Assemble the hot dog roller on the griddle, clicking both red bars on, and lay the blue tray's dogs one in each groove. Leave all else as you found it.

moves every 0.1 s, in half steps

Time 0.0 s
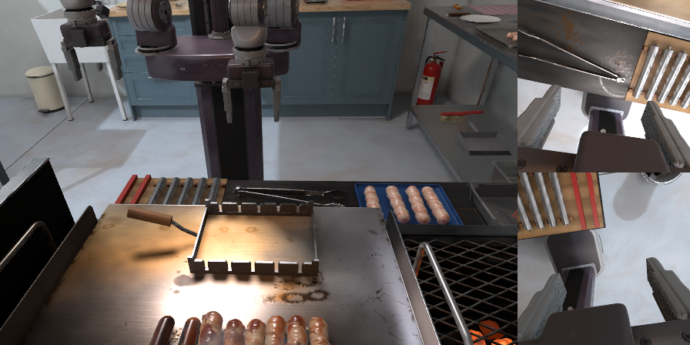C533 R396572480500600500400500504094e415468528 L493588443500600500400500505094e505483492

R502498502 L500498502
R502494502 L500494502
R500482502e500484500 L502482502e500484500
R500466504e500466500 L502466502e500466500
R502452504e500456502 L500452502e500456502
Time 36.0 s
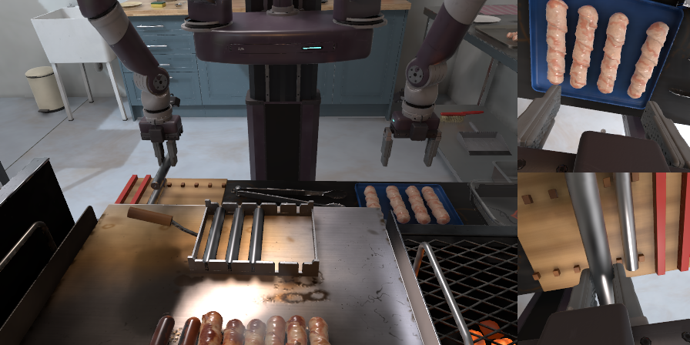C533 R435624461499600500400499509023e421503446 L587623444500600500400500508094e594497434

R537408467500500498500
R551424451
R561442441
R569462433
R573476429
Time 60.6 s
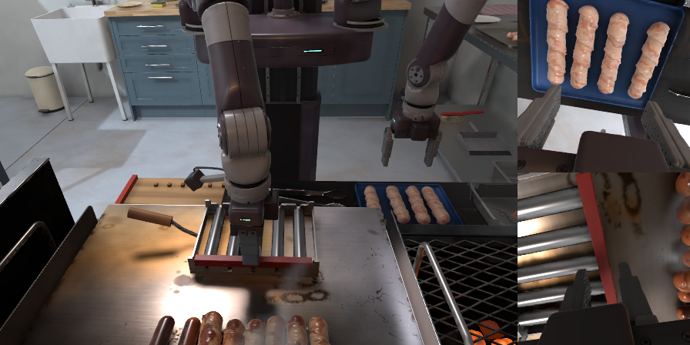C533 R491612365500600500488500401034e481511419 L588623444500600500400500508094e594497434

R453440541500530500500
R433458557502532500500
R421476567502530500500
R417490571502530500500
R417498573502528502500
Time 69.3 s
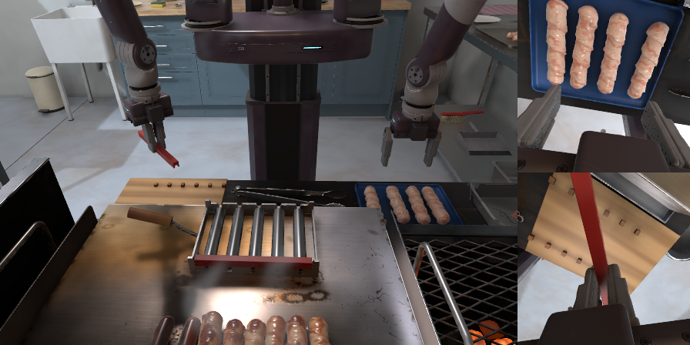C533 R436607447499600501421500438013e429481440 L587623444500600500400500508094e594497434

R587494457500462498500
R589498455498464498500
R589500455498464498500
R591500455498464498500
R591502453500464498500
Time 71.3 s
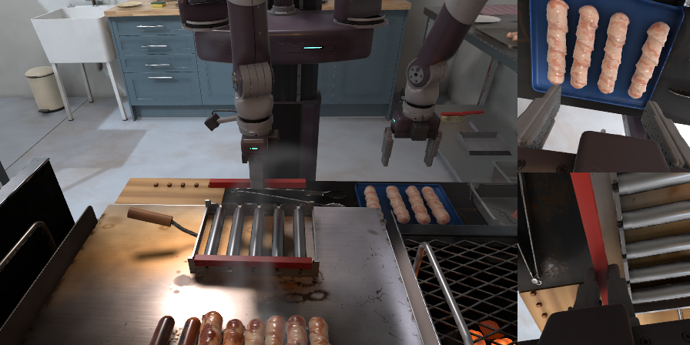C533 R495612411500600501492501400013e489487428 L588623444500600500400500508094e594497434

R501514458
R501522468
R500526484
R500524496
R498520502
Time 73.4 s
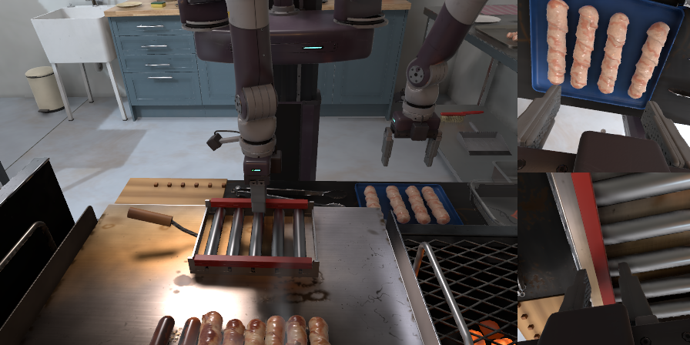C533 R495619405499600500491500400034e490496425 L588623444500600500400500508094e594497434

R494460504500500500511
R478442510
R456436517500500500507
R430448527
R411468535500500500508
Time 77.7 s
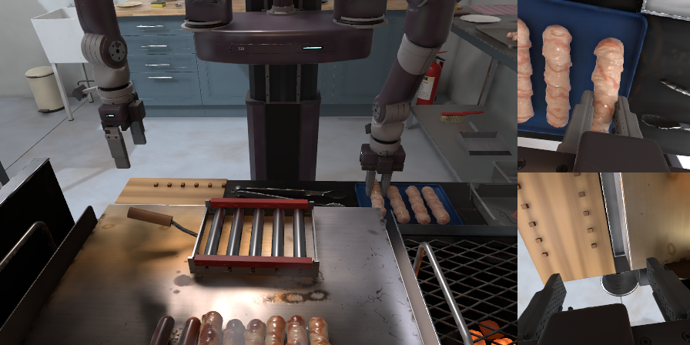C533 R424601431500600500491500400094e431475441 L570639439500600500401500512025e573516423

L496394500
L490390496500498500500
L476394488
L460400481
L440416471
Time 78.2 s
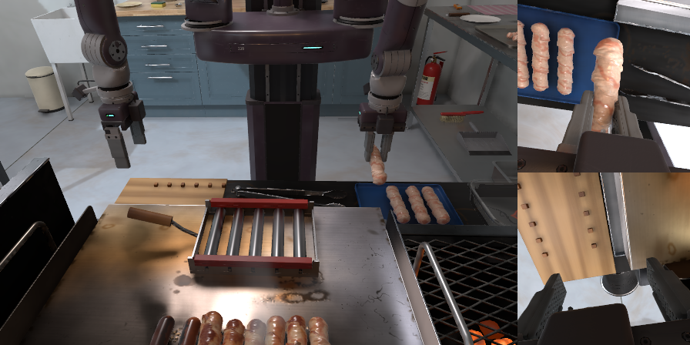C533 R424601431500600500491500400094e431475441 L563611435500600499401500511025e565487429

L425432463
L413454457
Re500500502 L405472453502498502500e418476503
Re500500502 L403486448e422494493
L403496448e430506501
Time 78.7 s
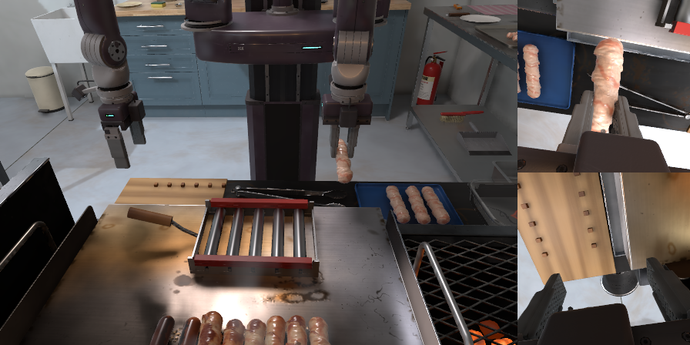C533 R424601431500600500491500400094e431475442 L539602423500600501401500510025e544476432

L403500450500500500500
L399498448
L397498448
L397500448498498502500
L399500448
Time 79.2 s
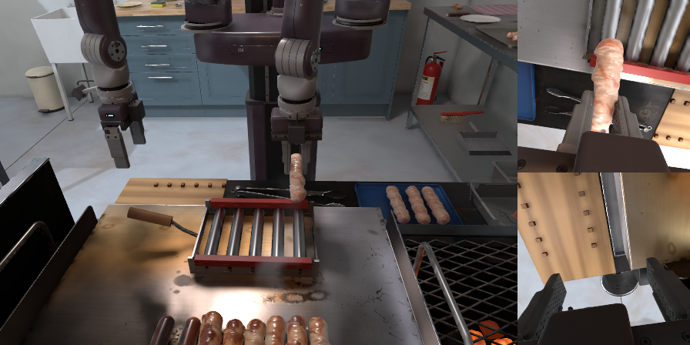C533 R424601431500600500491500400094e431475442 L512603409501600500400501509025e528481433

L399500448
L399502448
L399502450
L405502453
L413500457
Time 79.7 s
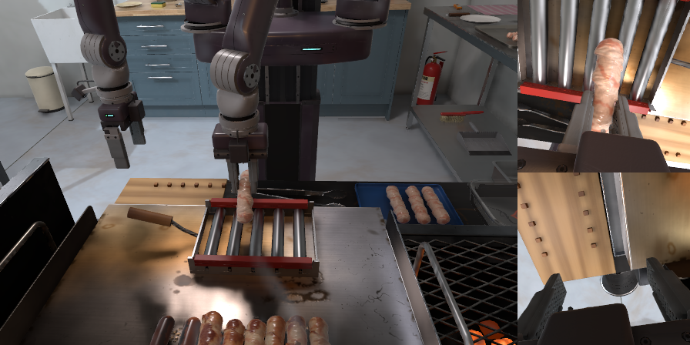C533 R424601431500600500491500400094e431475442 L486603396501600501400501509025e516492432

L435500467
L456500479
L478500490
hold
hold
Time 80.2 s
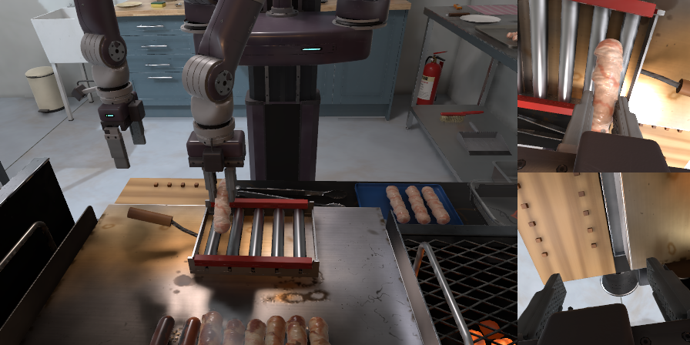C533 R424601431500600500491500400094e431475442 L478604392500600500400500509025e511500431

hold
hold
hold
L504498502
hold
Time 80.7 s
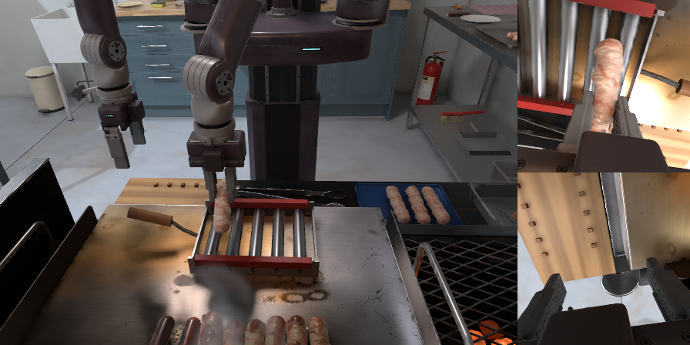C533 R424601431500600500491500400094e431475442 L478604392500600500400500509025e511500431

hold
L502496502500498500500
hold
L502500500
L500510492
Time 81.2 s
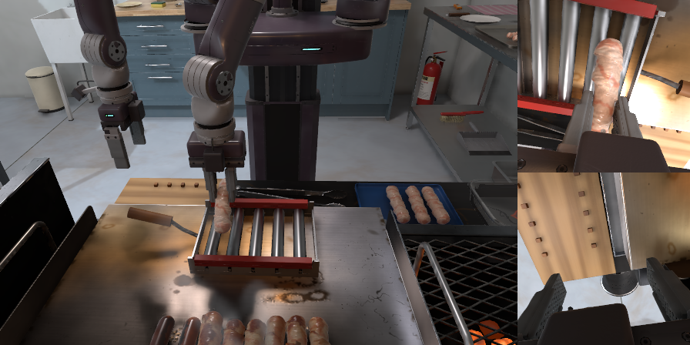C533 R424601431500600500491500400094e431475442 L478604391500600500400500509025e511500431

L498522482
L498542480
L500554484
L502552492
L502544498
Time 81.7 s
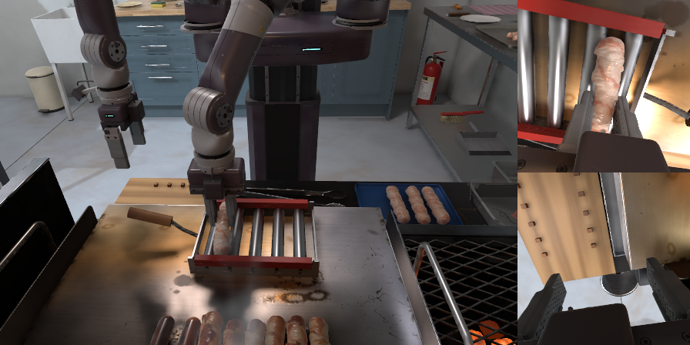C533 R424601431500600500491500400094e431475442 L477616387500600501400500509025e511513428

L502534502
L502524504500500500506
L502512502
hold
hold
hold
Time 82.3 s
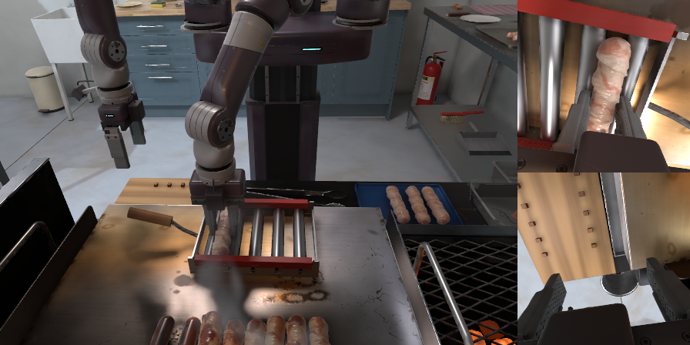C533 R424601431500600500491500400094e431475442 L477621387500600501400500509031e510518428

hold
L502478502
L506458504
L530448514
L560452525
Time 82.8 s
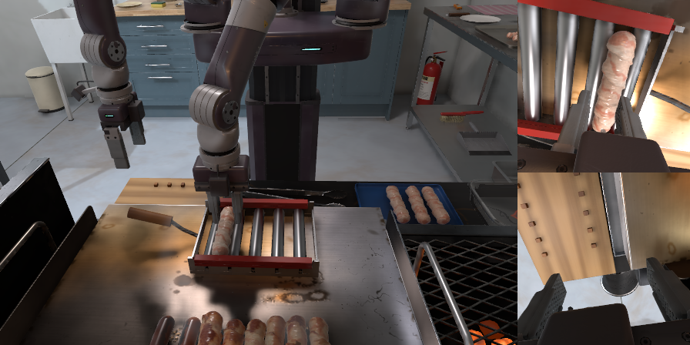C533 R424601431500600500491500400094e431475442 L481613389500600500400500509031e512510428

L583466535
L595484541500500500500
L601496544
L603500544
L603502544
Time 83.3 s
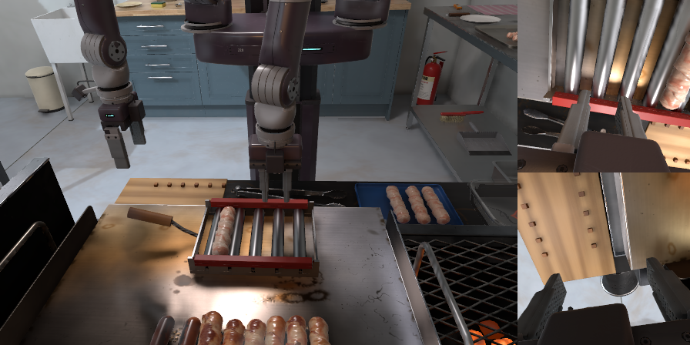C533 R424601431500600500491500400094e431475442 L506610399500600500400500509031e523493428

L603502544
L603502544
L603502544
L603502546
L601502546
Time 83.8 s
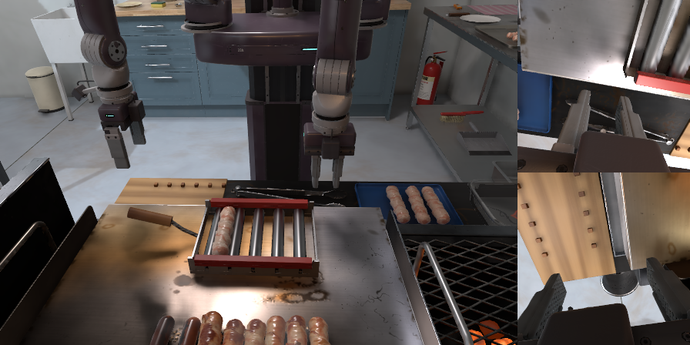C533 R424601431500600500491500400094e431475442 L533611410500600500400500509031e537487427

L601502544
L603504544
Re500500502 L603502544e580498483
Re500500502 L601502542500498500500e586500481
L599506540
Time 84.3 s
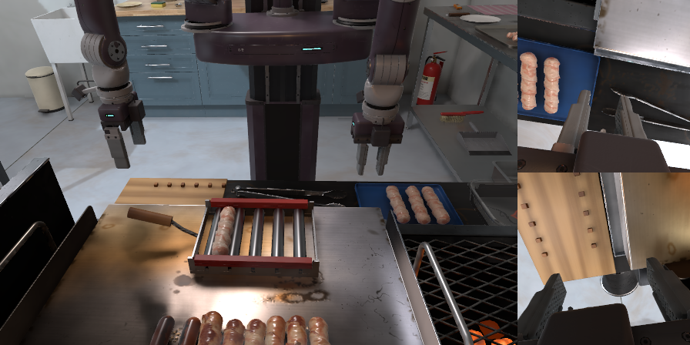C533 R424601431500600500491500400094e431475442 L560612421499600500400499508031e558485424

L597514546
L591528551
L583542553500500498504
L569560553
L555572553
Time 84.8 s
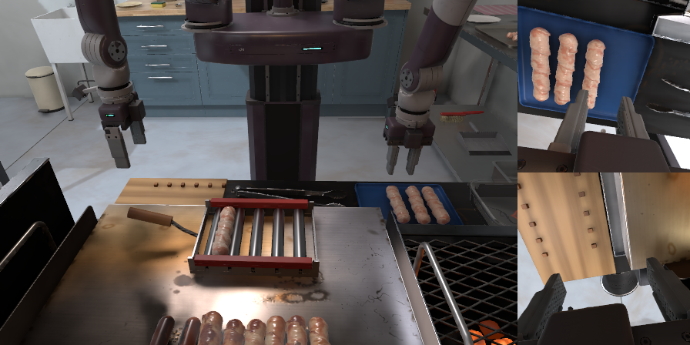C533 R424601431500600500491500400094e431475442 L581623434499600500400499508035e583495425

L539578551
L523578544
L512560532
L504540520
L500518512500500500500
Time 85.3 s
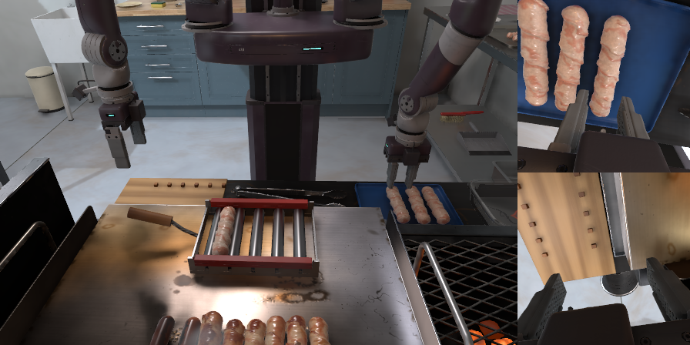C533 R424601431500600500491500400094e431475442 L586639443500600500400500508035e594514426

L500504504
hold
hold
L500512490
L498524478
L496534476
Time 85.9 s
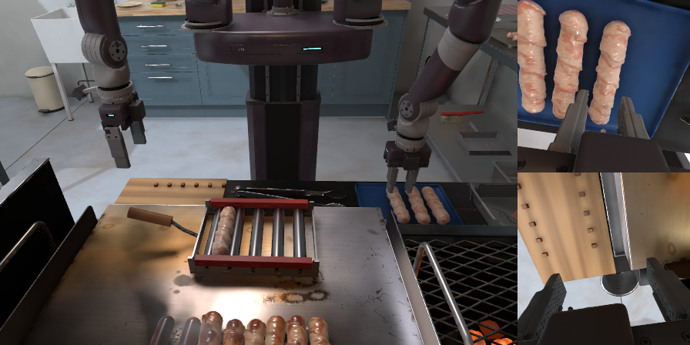C533 R424601431500600500491500400094e431475442 L585642440500600500400500508035e593517425

L496540482
L500538490
L500528498
L500514502
hold
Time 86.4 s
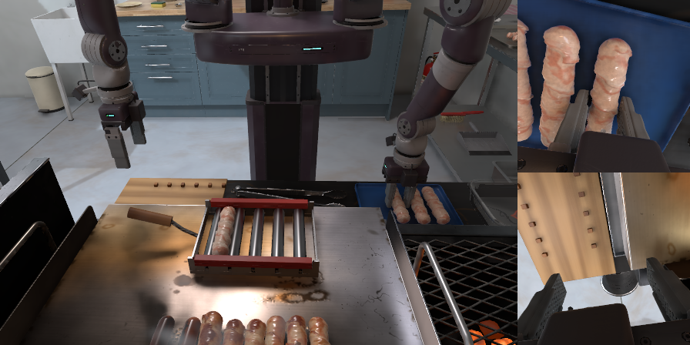C533 R424601431500600500491500400094e431475442 L585650438500600500400500508035e592525424

hold
L500498502500500500490
hold
hold
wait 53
L498480500500500500497
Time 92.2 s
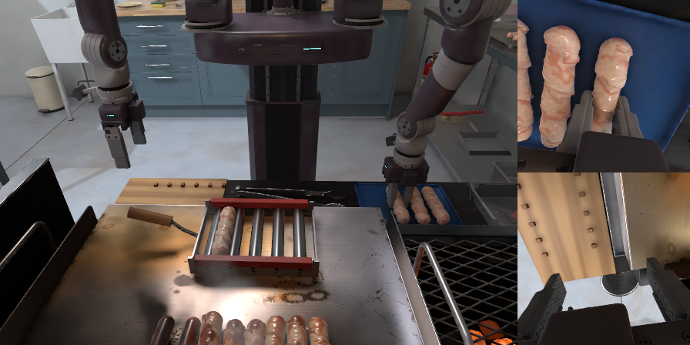C533 R424601431500600500491500400094e431475442 L585650438500600500400500508025e592525424

L500458500500500500496
L500432502
L500412502
L496398500
L490394498
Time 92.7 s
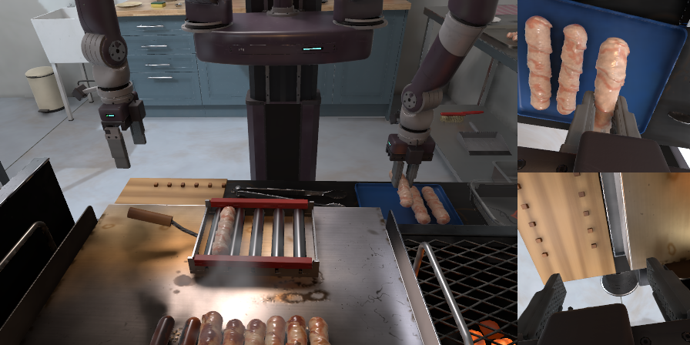C533 R424601431500600500491500400094e431475442 L585631437500600500400500508022e591506425

L480396490
L466402483
L446416475
L431430467
L419448461
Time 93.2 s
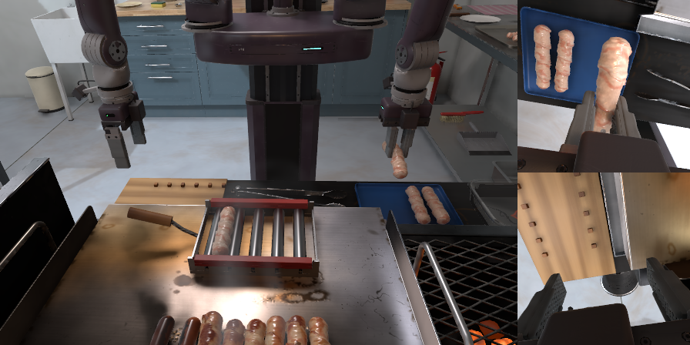C533 R424601431500600500491500400094e431475442 L573608432500600500400500508022e574481429

L411466457
L407482455500502500500
Re500500502 L405492455e412496489
L405498453e418506493
Re502502500 L407500453e428510509
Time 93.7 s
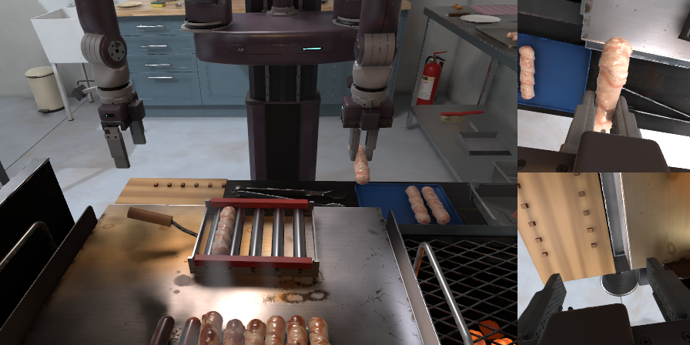C533 R424601431500600500491500400094e432475442 L548603420500600501400500508022e550477428

L405498450
L401498452
L401500452
L401502450
L403502452
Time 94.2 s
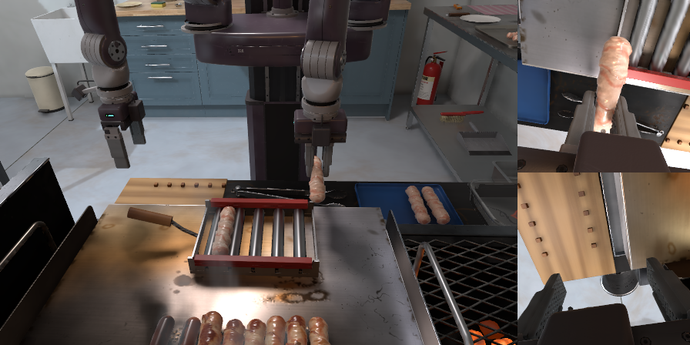C533 R424601431500600500491500400094e432475443 L523603407501600500400501509022e533481430

L403504452
L403504452
L403504452
L407506455
L417506461
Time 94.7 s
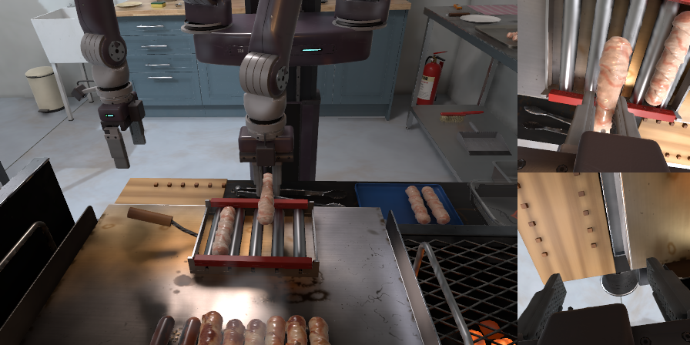C533 R424601431500600500491500400094e432475443 L497605394501600501400501508022e520492429

L438504471
L460502481
L480500492
hold
hold
